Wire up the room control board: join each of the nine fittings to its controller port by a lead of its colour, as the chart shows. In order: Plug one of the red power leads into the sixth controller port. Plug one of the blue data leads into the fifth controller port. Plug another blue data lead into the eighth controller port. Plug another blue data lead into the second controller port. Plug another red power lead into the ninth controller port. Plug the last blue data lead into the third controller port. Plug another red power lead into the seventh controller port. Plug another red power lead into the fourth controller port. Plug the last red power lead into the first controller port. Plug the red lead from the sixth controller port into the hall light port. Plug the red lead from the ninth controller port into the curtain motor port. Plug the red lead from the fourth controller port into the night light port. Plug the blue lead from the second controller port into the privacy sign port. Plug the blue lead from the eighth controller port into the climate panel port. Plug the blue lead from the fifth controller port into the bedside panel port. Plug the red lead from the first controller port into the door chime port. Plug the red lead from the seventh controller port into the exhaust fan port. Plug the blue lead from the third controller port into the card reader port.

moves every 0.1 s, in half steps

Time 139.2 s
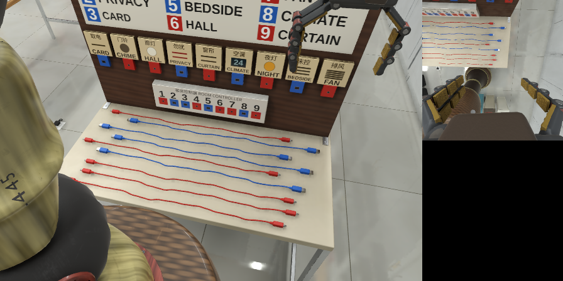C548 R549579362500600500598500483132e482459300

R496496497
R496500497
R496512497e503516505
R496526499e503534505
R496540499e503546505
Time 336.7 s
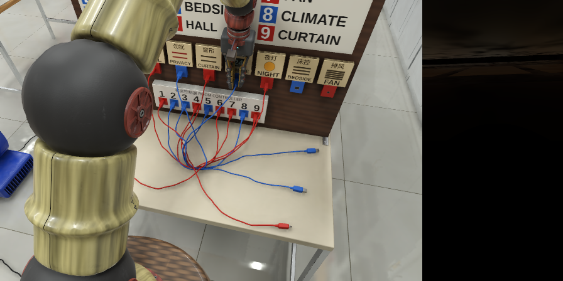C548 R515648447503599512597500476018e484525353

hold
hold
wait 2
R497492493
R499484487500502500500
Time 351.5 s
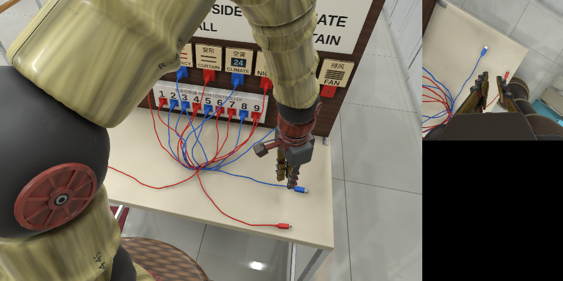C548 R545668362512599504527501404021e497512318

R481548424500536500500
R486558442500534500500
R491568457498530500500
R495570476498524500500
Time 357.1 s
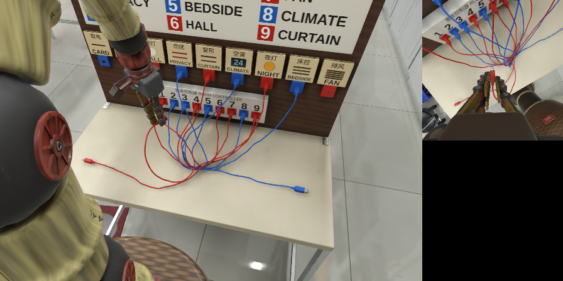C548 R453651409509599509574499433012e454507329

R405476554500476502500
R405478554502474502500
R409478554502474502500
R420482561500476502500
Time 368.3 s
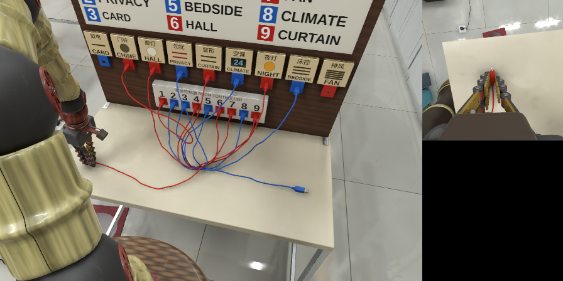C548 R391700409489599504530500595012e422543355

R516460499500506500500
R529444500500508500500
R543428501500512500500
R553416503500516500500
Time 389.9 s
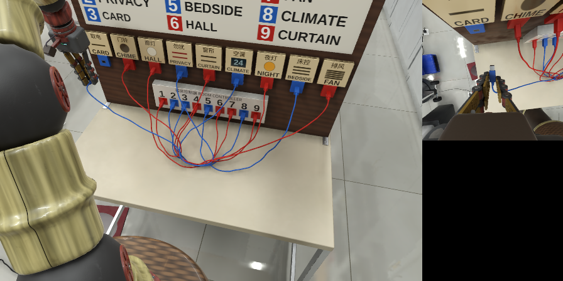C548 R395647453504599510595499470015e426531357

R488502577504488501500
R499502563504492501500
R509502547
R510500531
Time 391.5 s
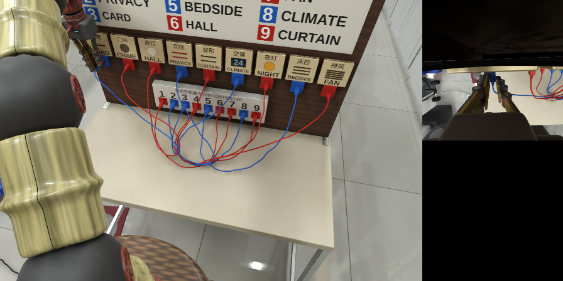C548 R395648473503599511597500477015e425547369

R505494507
R505494507502500500500
R506496509
R506494511
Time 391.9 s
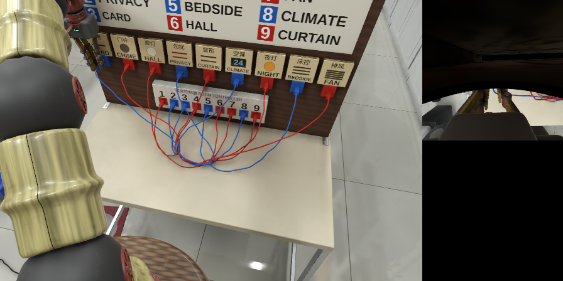C548 R395648474503599511597500477015e426548371

R507494514
R507494514504500499500
R509492516
R510492519506500499500
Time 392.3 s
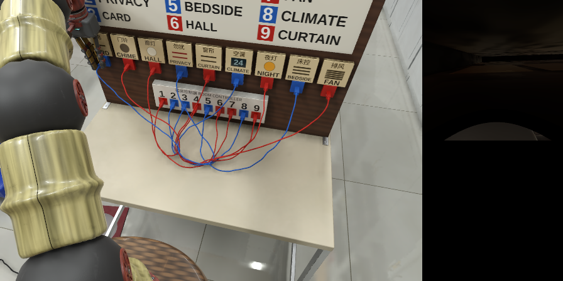C548 R396648476503599512597500477015e426551372

R509490516
R509490514
hold
R506492511
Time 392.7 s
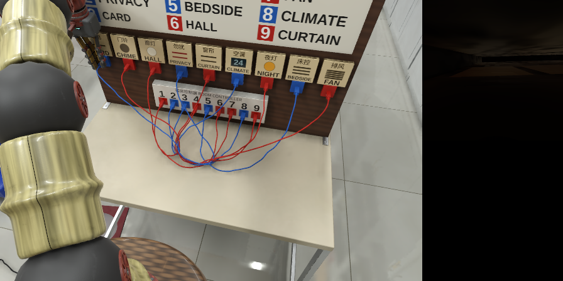C548 R396648476503599511597500477015e426552373

R505494507504500501500
R502496502
R500496498502500500500
R499498496500502500500
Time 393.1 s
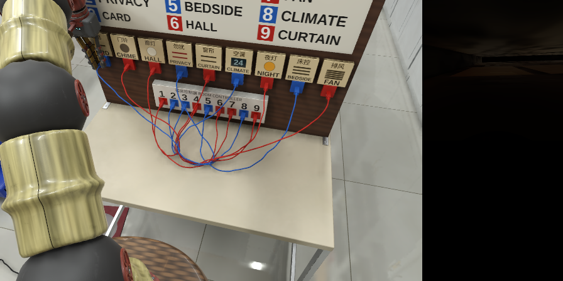C548 R396648476503599511597500477015e426551372

R499498494
hold
hold
R499498494498500502510
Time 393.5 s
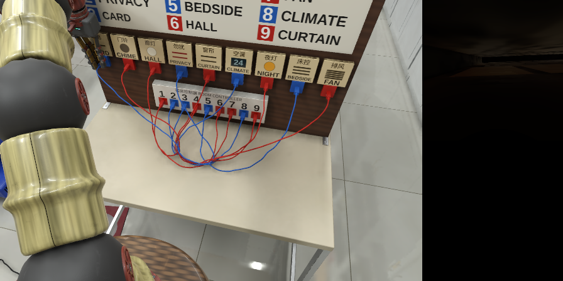C548 R396648476503599511597500476015e426550372

R499498494498500502508
hold
hold
hold
hold
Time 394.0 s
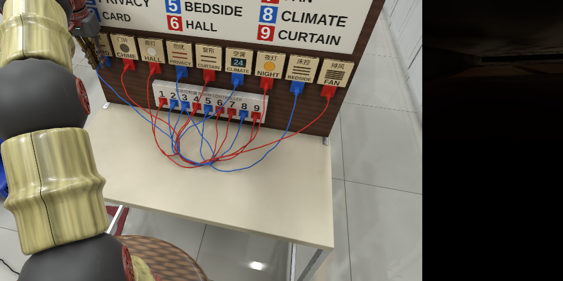C548 R396648476503599511597500476015e425550372

hold
hold
R503496496
hold
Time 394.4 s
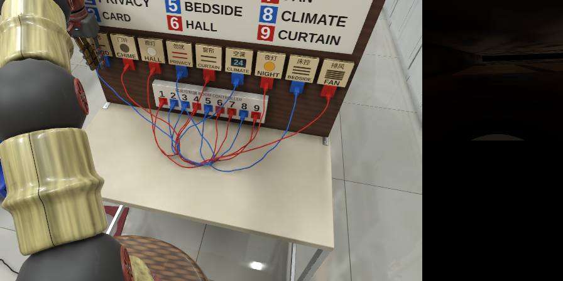C548 R395649476503599510597500476023e425551372

R505494497
R501488494
R500478490
R499468477
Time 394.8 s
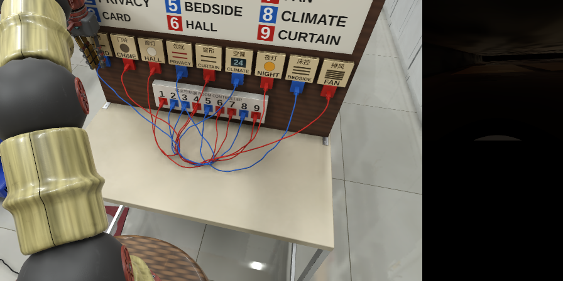C548 R395647475502599510597500476023e426549371

R501462465
R511458455
R526462452
R548474455500500500500
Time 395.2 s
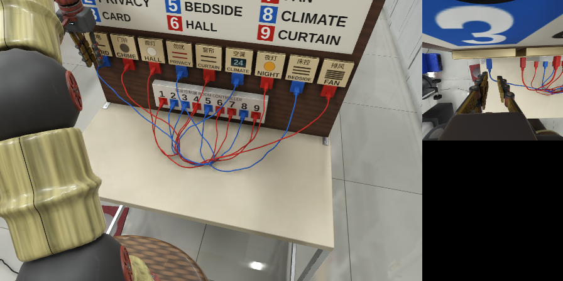C548 R396641469502599511597500476023e428537364

R567484461
R582490468
R588494472
R590496472
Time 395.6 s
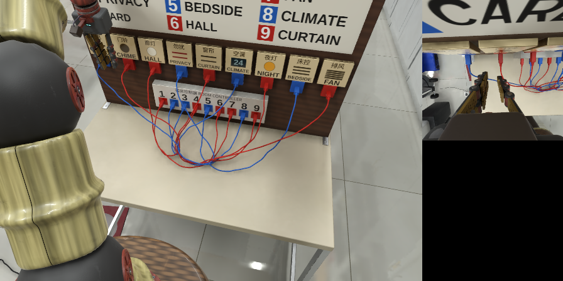C548 R413638461502599511597501476023e436528359

R590494472500500498500
R590492472
R590494472
R589494474
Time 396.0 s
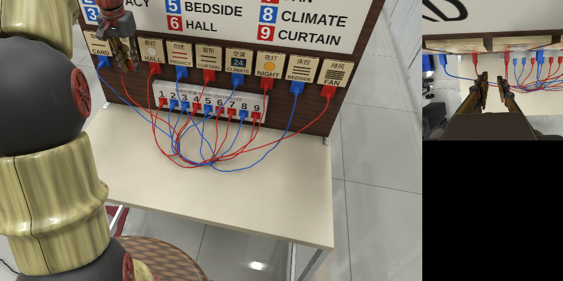C548 R432638455502599512597500476023e445522354

R589494474
R590494472
R590496472
R584496479500502500500
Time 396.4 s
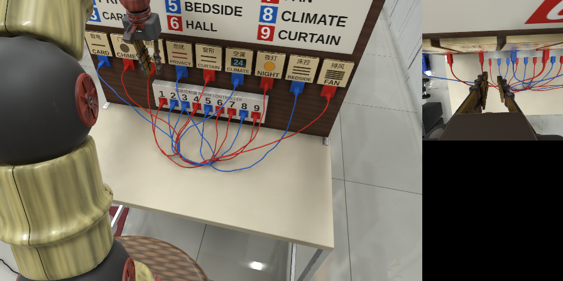C548 R451637450502599511597500476023e453518350

R576500489
R560508505
R547516518500500498500
R530520531
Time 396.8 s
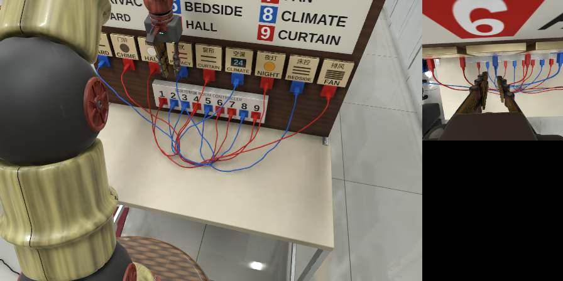C548 R464639451502599511597501476023e459519351

R519522535
R511524527
R506522518
R504518509
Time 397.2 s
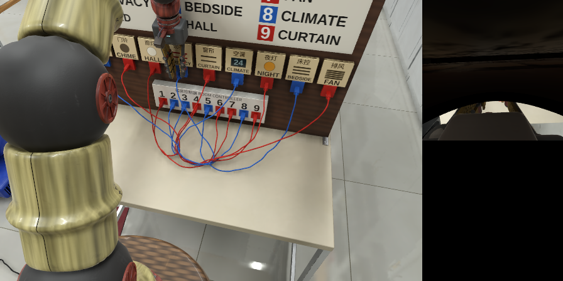C548 R466645458503599511597500476023e461526357

R504514503
R502510498
R502504498
R502500498
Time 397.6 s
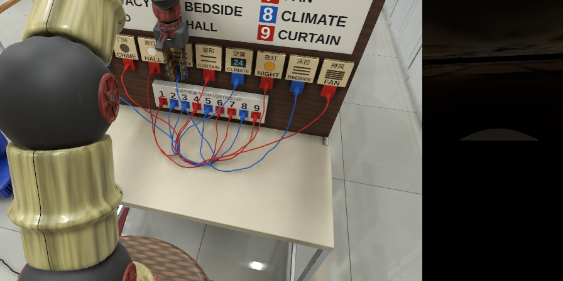C548 R467648458503599512597500476023e461527359

hold
hold
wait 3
R505496497
hold
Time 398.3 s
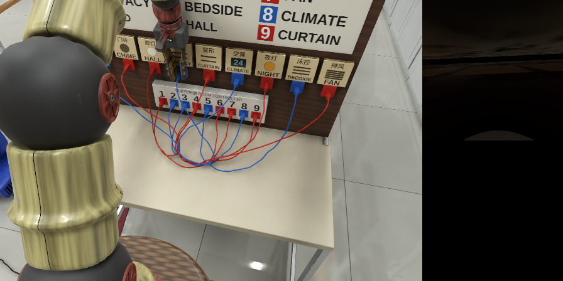C548 R467648459503599512597500476023e461527359

hold
hold
R500496498500500500477
hold
R501496496
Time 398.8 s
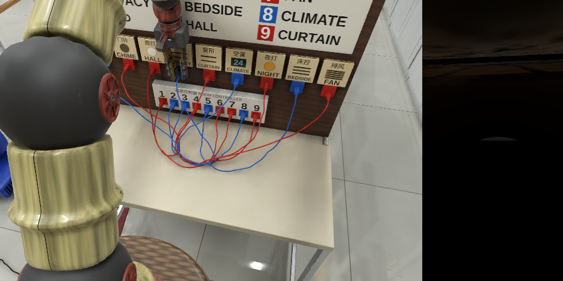C548 R467648459503599512597500476023e461527359

hold
hold
hold
hold
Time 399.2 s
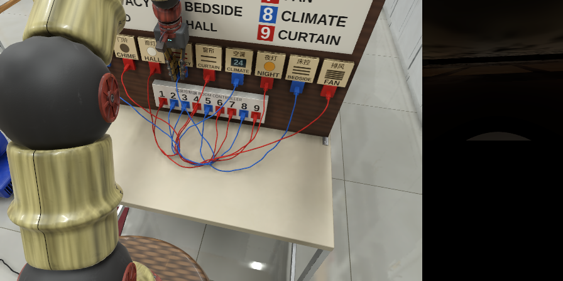C548 R467648459503599512597500476016e461527359

hold
hold
hold
R502496498
R504496503
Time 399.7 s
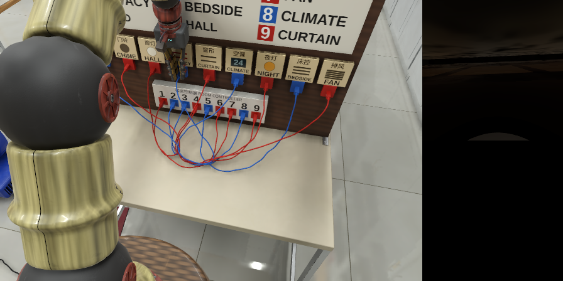C548 R467648459503599512597500476015e461527359

R505494507502500500500
R506494511504500499500
R507492514506500499500
R507492516
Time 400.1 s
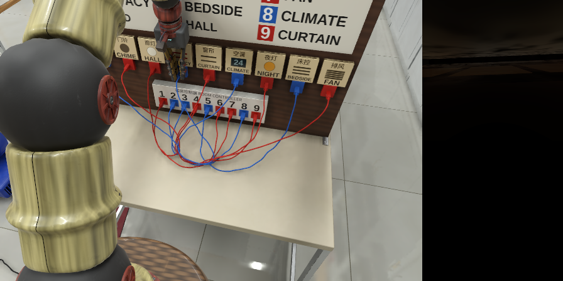C548 R467648459503599511597500476015e461528360

R509490516506500499500
R509490516509500498500
R507492514
R506492511506502499500
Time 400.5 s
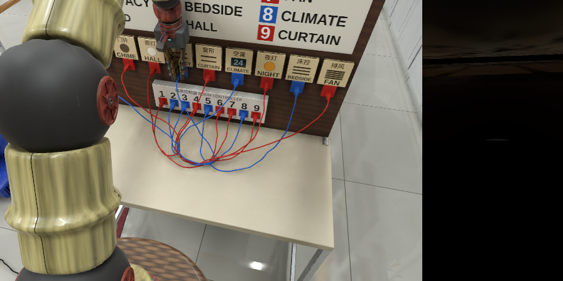C548 R467648459503599512597500476015e461529360

R505494507502502498500
R504496503502500498500
R504498501502500498500
hold
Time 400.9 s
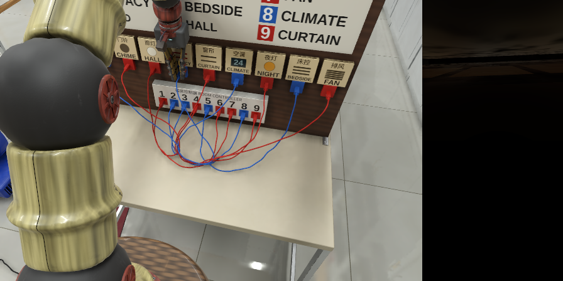C548 R467648459503599511597500476015e461528360

R504498501
hold
hold
R504498499502500500510
R502496498502500500509
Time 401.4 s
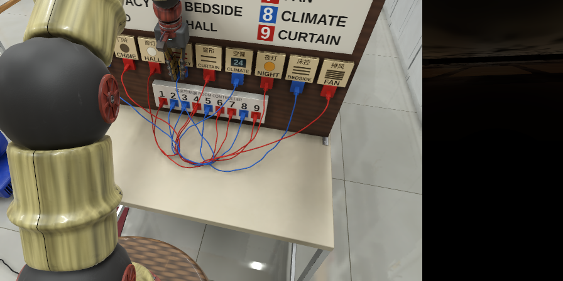C548 R467648459502599511597500476015e461528359

R503490496
R502482492502502498511
R496466481
R485452466502500500513
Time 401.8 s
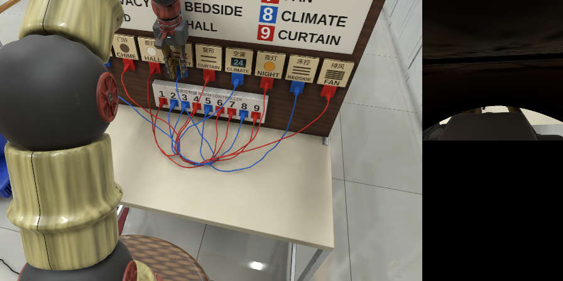C548 R466644457503599512597500476024e461525357

R472448447
R464446437498500500511
R456446425
R452450418498500500510
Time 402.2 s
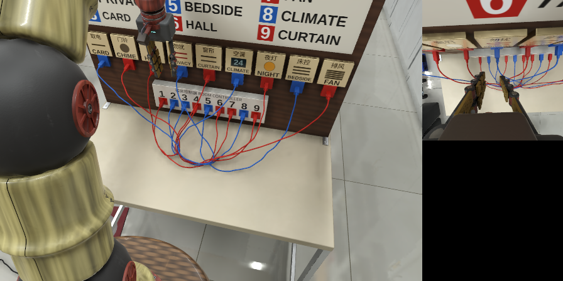C548 R458634443503599512597500476038e457514345

R451448414
R452448416498500502508
R457454423498500502500
R465462435498500502503
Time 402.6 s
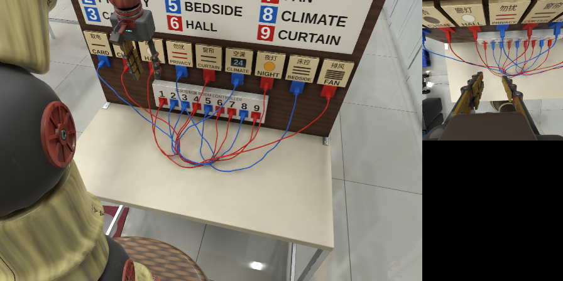C548 R448624426503599513597500476049e453503329

R475470454
R484480470
R493490484498500500500
hold
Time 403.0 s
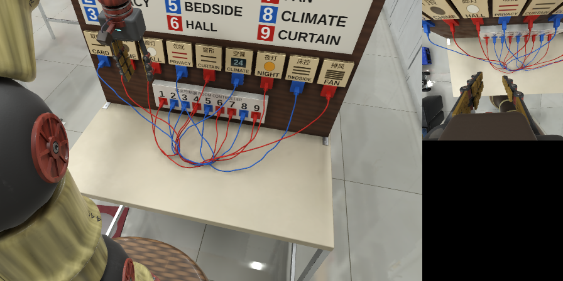C548 R445621421503599512597500476050e452500322

hold
hold
hold
hold
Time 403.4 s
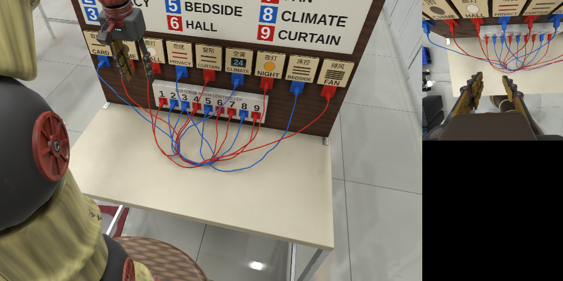C548 R445621421503599512597500476050e452500322

hold
hold
hold
hold
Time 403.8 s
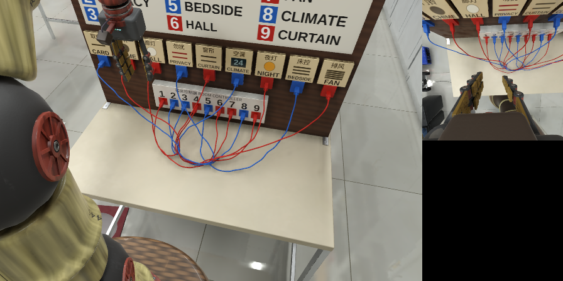C548 R445621421503599512597500476050e452500322

done
